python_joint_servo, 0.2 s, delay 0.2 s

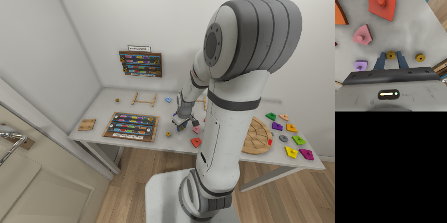R joints 0 12 140 0 28 -29, 389 -3 838, 1 0 -100, -48 87 -1, 34. Torso joints 415. Base. Camera 1 138 1444, 65 -10 -75, -15 -99 0
arm.servo_j([0.008, 0.205, 2.444, -0.006, 0.483, -0.509])
arm.gripper.move(0.034)
torso.move(0.415)
base.move(0.000, 0.000, 0.000)

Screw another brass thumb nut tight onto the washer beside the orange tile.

arm.servo_j([0.014, 0.211, 2.447, 0.010, 0.474, -0.527])
arm.gripper.move(0.018)
